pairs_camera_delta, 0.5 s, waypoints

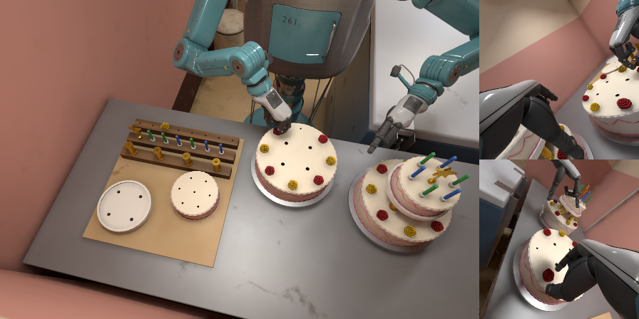R 106 -97 837, 1 46 89, 71 62 -33, 19, tips 15 22 124, 15 68 126, 7 44 64. L 358 -48 751, -35 68 64, 52 -43 74, 71, tips 15 12 123, 15 -104 124, 6 -44 75. Base. Camera 842, 0 -45 -89

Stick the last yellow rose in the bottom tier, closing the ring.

R: position x=-180 y=-28 z=+11 rotation rx=+0.3 ry=-0.4 rz=+0.1 grip=+5 thumb thumb_x=+0 thumb_y=-2 thumb_z=+0 index index_x=+0 index_y=+5 index_z=+0 middle middle_x=-1 middle_y=+0 middle_z=+10 | L: position x=+0 y=+0 z=+0 grip=+1 thumb thumb_x=+0 thumb_y=+0 thumb_z=+0 index index_x=+0 index_y=-2 index_z=+0 middle middle_x=+0 middle_y=+0 middle_z=+0 | base forward=+0 left=+0 turn_left=+0.0
